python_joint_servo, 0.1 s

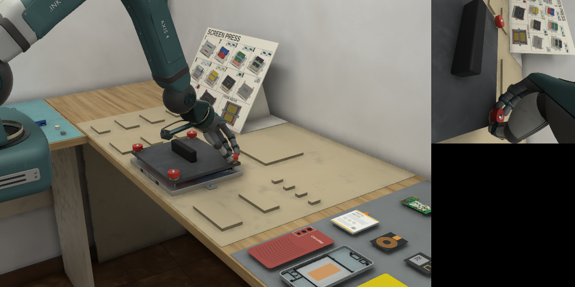R joints -12 49 113 -29 -43, 625 109 56, 37 -34 -86, 70 71 2, 21, tips 15 29 124, 24 64 125, 6 65 125. Torso joints 689. Base. Camera -45 -924 568, 48 80 -36, 85 -53 -3
arm.servo_j([-0.213, 0.851, 1.968, -0.501, -0.757])
arm.gripper.move(0.021)
arm.move_thumb(0.015, 0.029, 0.124)
arm.move_index(0.024, 0.064, 0.125)
arm.move_middle(0.006, 0.065, 0.125)
torso.move(0.689)
base.move(0.000, 0.000, 0.000)

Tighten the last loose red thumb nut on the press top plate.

arm.servo_j([-0.212, 0.854, 1.965, -0.497, -0.755])
arm.gripper.move(0.006)
arm.move_thumb(0.017, 0.051, 0.116)
arm.move_index(0.023, 0.055, 0.122)
arm.move_middle(0.006, 0.054, 0.120)
